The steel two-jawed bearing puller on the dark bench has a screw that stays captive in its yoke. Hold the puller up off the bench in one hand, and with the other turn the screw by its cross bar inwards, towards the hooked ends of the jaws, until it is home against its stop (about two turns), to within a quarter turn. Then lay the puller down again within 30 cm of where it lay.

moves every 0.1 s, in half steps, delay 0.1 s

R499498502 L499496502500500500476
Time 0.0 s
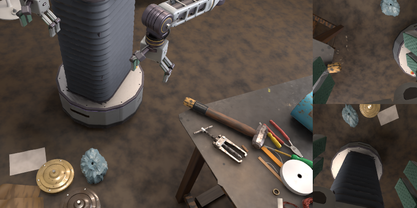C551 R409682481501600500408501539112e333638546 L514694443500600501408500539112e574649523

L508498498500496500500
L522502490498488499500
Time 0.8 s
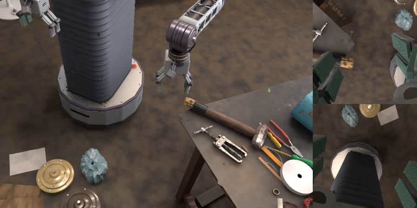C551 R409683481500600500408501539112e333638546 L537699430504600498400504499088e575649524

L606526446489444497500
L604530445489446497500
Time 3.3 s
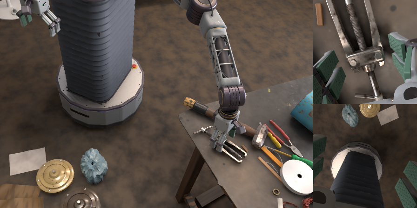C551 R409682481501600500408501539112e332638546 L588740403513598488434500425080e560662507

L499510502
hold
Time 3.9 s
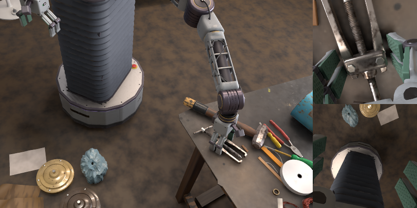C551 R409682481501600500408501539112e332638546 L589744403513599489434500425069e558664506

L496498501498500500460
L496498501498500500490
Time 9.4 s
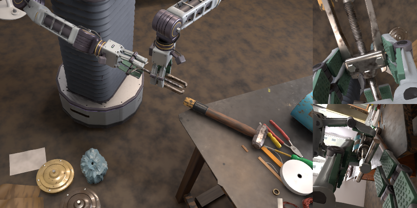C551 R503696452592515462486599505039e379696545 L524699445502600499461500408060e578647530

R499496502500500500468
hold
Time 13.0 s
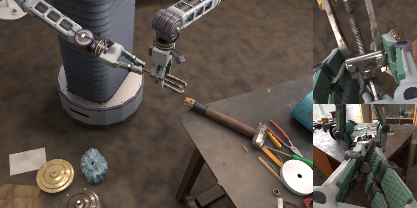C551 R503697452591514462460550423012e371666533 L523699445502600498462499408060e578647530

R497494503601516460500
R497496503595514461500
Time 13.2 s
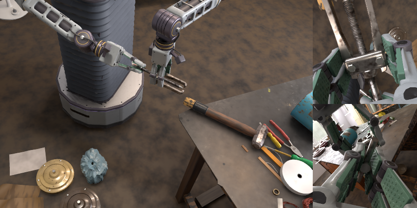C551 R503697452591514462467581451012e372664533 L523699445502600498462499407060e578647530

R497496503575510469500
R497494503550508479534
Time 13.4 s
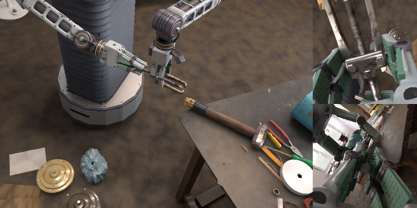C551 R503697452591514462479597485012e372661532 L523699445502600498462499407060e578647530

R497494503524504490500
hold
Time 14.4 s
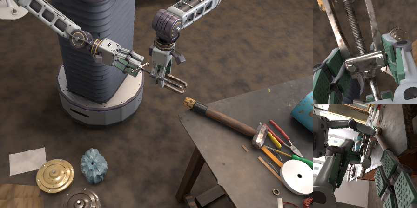C551 R499696454591514462488599508046e367659533 L524700445503600498461499408060e578647530

R478492512433488527500
R495496505408484536500
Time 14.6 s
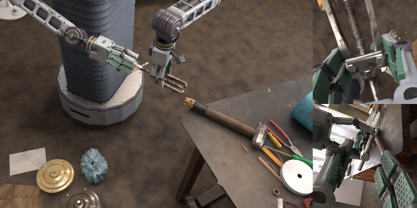C551 R494695456591514462482598495046e361660534 L523699445503600498461499408060e578647530

R501496504399484540500
R499498504399484540500
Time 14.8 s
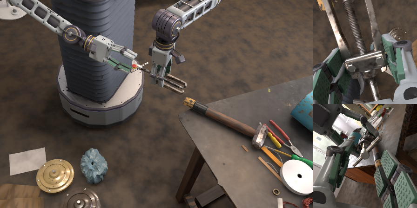C551 R493695456592514462471588462046e360662535 L524699445503600498461499408060e578647530

R499496504399484540500
R497498503399484540500 L497492505
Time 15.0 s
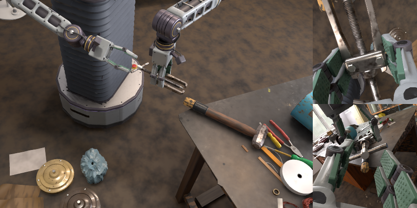C551 R493695456591515462462562431046e360664535 L524700445503600498461499408060e578647530

R499496504397484541500
R499496502397484541500
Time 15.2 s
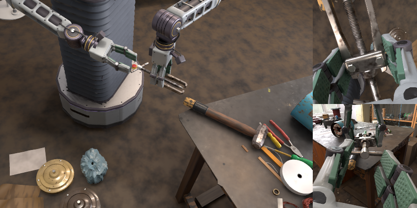C551 R493695456591515462460525412046e360666535 L524699445503600498461499408060e578647530

R499498504399484540500
R499496502399484540500
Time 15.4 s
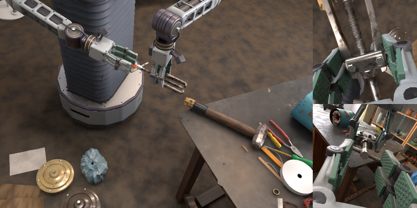C551 R493695457591515462465483408046e359668536 L524699445503600498461499408060e578647530

R499496504399484540500
R499496502399484540500
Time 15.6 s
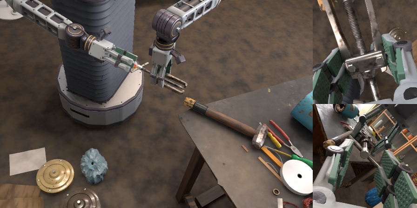C551 R493695457591515462476445420046e359670536 L524699445503600498461499408060e578647530

R499498502399482540500
R499498502399482540500
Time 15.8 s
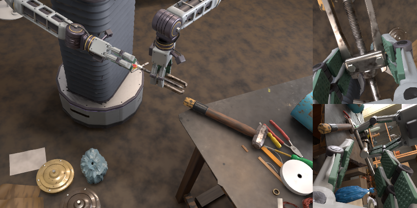C551 R493695456591515462491417446046e359671537 L524699445503600498461499408060e578647530

R499496502398484538500
R499496504398484538500
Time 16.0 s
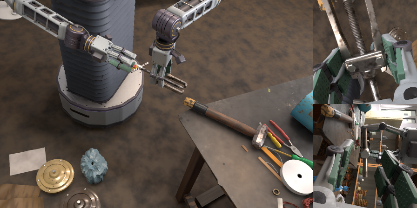C551 R493695456591515463508402481046e360674537 L524699445503600498461499408060e578647530

R499496504399484540500
R499494504399484540500
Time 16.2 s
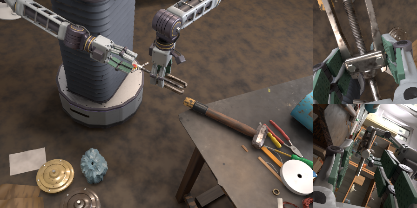C551 R493695456591515462523405519046e360677539 L524699445503600498461499408060e578647530

R499496504404484537500
R499496502410486535500
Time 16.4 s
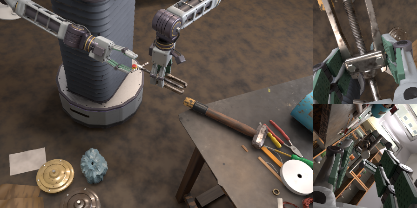C551 R493695456591515462535423554046e360680539 L524699445503600498461499408060e578647530

R499496502414486534500
R499494504416486534500e519542516
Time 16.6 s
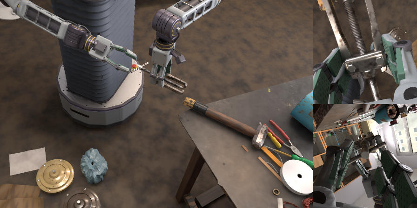C551 R493695456591515462540451578046e361683541 L524699445503600498461499408060e578647530

R499496504417486531500
R499496504419486531500
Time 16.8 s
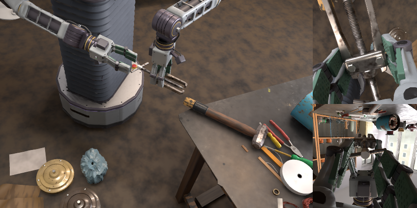C551 R493695456591515462540484590046e362687542 L524699445503600498461499408060e578647530

R499496502421488530500
R499496502421488530500
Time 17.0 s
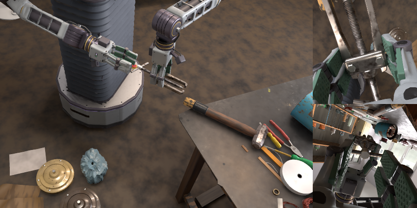C551 R493695456591515462535516592046e364691544 L524699445503600498461499408060e578647530

R499496504423488530500
R499494504425488529500
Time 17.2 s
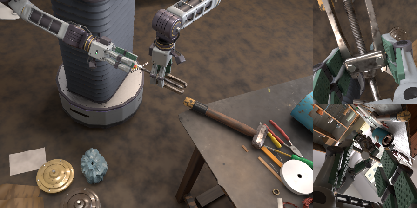C551 R493695456591515462528546584046e364693545 L524699445503600498461499408060e578647530

R499496504425488529500
R499496504425488529500
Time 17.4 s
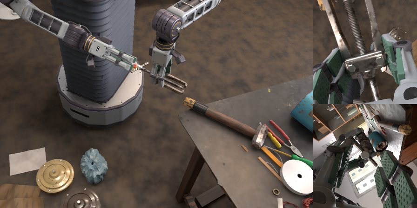C551 R493695456591515462517571569046e365694545 L524699445503600498461499408060e578647530

R504496501432488526500
R516498496448490522500
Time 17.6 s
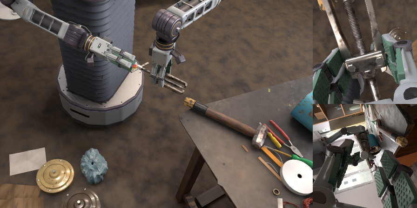C551 R493695456591514462506588547046e366695546 L524699445503600498461499408060e578647530

R527502493461494516500
R538500488464496513500
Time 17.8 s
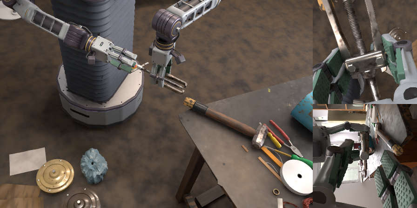C551 R495695456592515463496596528046e368696546 L524699445503600498461499408060e578647530

R538502488474496511481
R532500490487498505500
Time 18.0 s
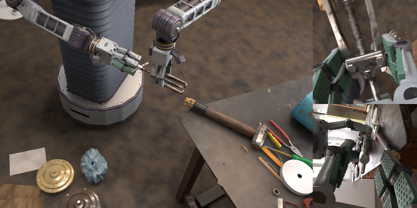C551 R499696454591514462490598515046e373696545 L524699445503600498461499408060e578647530

R519500495
hold
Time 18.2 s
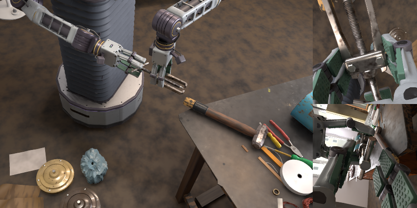C551 R503696452592515463488599509033e378696545 L524699445503600498461499408060e578647530

hold
hold
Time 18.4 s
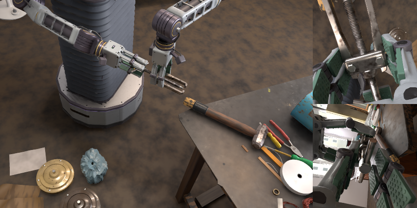C551 R504697452592515462488599509027e379696545 L524699445503600498461499408060e578647530

hold
hold
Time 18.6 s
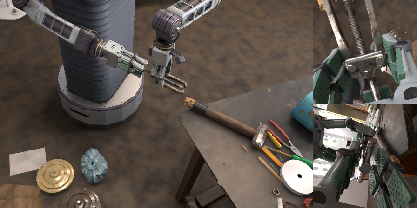C551 R504697452591515462488599509027e379696545 L524699445503600498461499408060e578647530

hold
R499496502502500500473
R499496502507502496500
R499494502528506489500
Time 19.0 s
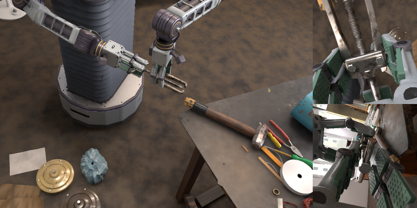C551 R504697452591515462488599510026e379696545 L524699445503600498461499408060e578647530

R499496504550508479500
R497496503565510473500e498486492
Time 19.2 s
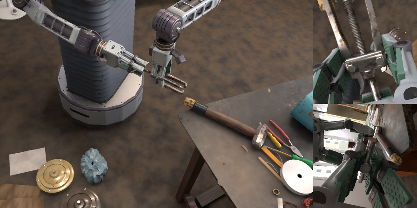C551 R504697452591515462492598519013e379695544 L524699445503600498462499408060e578647530

R497496503575512471500
R499494502577512470500
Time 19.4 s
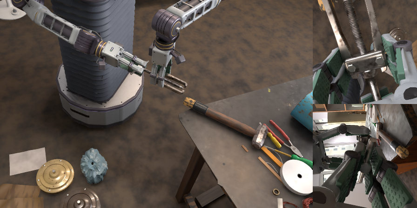C551 R504697452592514462503591542013e378694544 L524700445503600498462499408060e578647530

R499496502577514470500
R497496503577514470500
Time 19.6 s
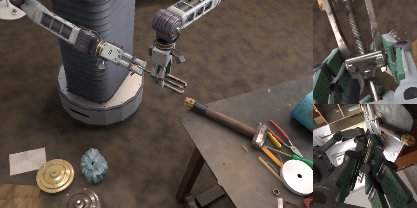C551 R504697452592515463515574566013e377692543 L524699445503600498462499408060e578647530

R497496503578514468500
R497496503578512468500
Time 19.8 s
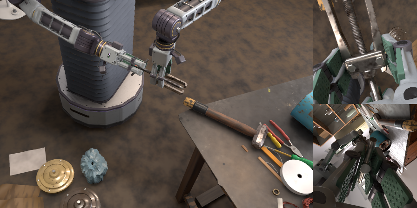C551 R504697452591515462526550583012e376690542 L524699445502600498462499408060e578647530

R497496503581512469500
R497496503583514469500
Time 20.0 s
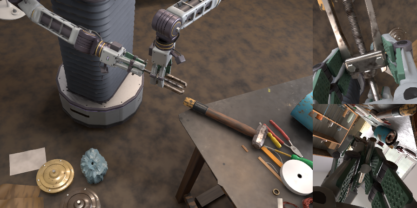C551 R504697452592514462535520592012e375689541 L524699445503600498462499408060e578647530

R499496502585514468500
R497496503586514466500
